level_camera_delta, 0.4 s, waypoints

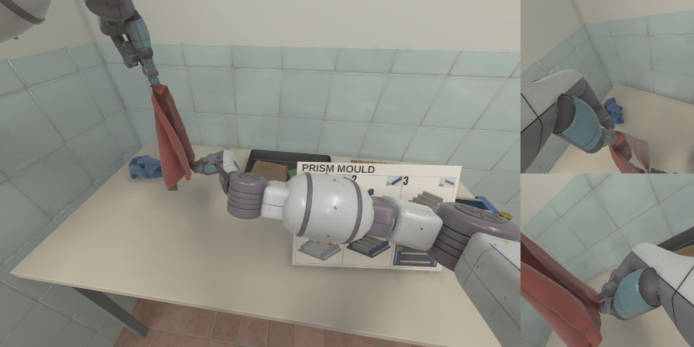R -185 390 494, -86 40 33, 36 1 93, 0, tips 22 51 154, 30 66 156, 6 63 154. L -258 135 512, 12 99 12, 71 0 -71, 0, tips 22 -45 154, 26 -64 155, 9 -56 78. Base. Head 6 40. Camera 589, 0 64 76, 100 0 0

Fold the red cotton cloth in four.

R539485484495496479500t503530488i499479491m500492496 L488514489500516500500t502472489i504528487m500500500 B500500500
